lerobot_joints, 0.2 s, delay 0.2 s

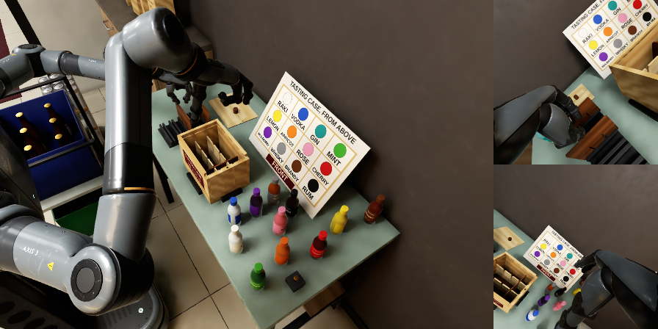R joints 74 77 -32 114 81 -97 51, 559 -236 472, 0 0 -100, 100 0 0, 96, tips 17 -13 122, 29 106 123, 6 107 125, -13 40 67. L joints 46 65 -50 110 49 -62 47, 634 205 164, 2 0 -100, -98 19 -2, 13, tips 17 -32 123, 25 -62 125, 6 -62 125, -13 -40 66. Torso joints 656. Base. Camera 314 -705 911, 35 53 -77, 83 -56 -1
{"right_j1.pos": 73.5, "right_j2.pos": 77.5, "right_j3.pos": -32.3, "right_j4.pos": 113.8, "right_j5.pos": 81.1, "right_j6.pos": -96.7, "right_j7.pos": 50.6, "right_grip.pos": 100, "right_thumb_x.pos": 16.8, "right_thumb_y.pos": -12.9, "right_thumb_z.pos": 121.8, "right_index_x.pos": 29.1, "right_index_y.pos": 106.0, "right_index_z.pos": 123.5, "right_middle_x.pos": 5.6, "right_middle_y.pos": 107.0, "right_middle_z.pos": 124.6, "right_ring_x.pos": -13.1, "right_ring_y.pos": 39.8, "right_ring_z.pos": 66.6, "left_j1.pos": 45.8, "left_j2.pos": 65.0, "left_j3.pos": -49.9, "left_j4.pos": 110.4, "left_j5.pos": 48.8, "left_j6.pos": -61.8, "left_j7.pos": 46.6, "left_grip.pos": 14, "left_thumb_x.pos": 17.1, "left_thumb_y.pos": -32.1, "left_thumb_z.pos": 123.2, "left_index_x.pos": 24.8, "left_index_y.pos": -61.6, "left_index_z.pos": 124.8, "left_middle_x.pos": 5.6, "left_middle_y.pos": -61.6, "left_middle_z.pos": 124.6, "left_ring_x.pos": -13.1, "left_ring_y.pos": -40.2, "left_ring_z.pos": 66.4, "t1.pos": 656.3, "forward.pos": 0.0, "left.pos": 0.0, "turn_left.pos": 0.0}

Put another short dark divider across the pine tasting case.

{"right_j1.pos": 73.5, "right_j2.pos": 77.5, "right_j3.pos": -32.2, "right_j4.pos": 113.9, "right_j5.pos": 81.1, "right_j6.pos": -96.7, "right_j7.pos": 50.6, "right_grip.pos": 100, "right_thumb_x.pos": 16.8, "right_thumb_y.pos": -12.7, "right_thumb_z.pos": 121.9, "right_index_x.pos": 29.1, "right_index_y.pos": 105.9, "right_index_z.pos": 123.5, "right_middle_x.pos": 5.6, "right_middle_y.pos": 107.0, "right_middle_z.pos": 124.6, "right_ring_x.pos": -12.9, "right_ring_y.pos": 39.8, "right_ring_z.pos": 66.5, "left_j1.pos": 43.1, "left_j2.pos": 63.4, "left_j3.pos": -51.3, "left_j4.pos": 108.5, "left_j5.pos": 43.6, "left_j6.pos": -62.0, "left_j7.pos": 51.9, "left_grip.pos": 13, "left_thumb_x.pos": 17.2, "left_thumb_y.pos": -32.2, "left_thumb_z.pos": 123.3, "left_index_x.pos": 24.4, "left_index_y.pos": -61.0, "left_index_z.pos": 124.8, "left_middle_x.pos": 5.6, "left_middle_y.pos": -61.1, "left_middle_z.pos": 124.5, "left_ring_x.pos": -13.3, "left_ring_y.pos": -39.9, "left_ring_z.pos": 66.0, "t1.pos": 656.4, "forward.pos": 0.0, "left.pos": 0.0, "turn_left.pos": 0.0}
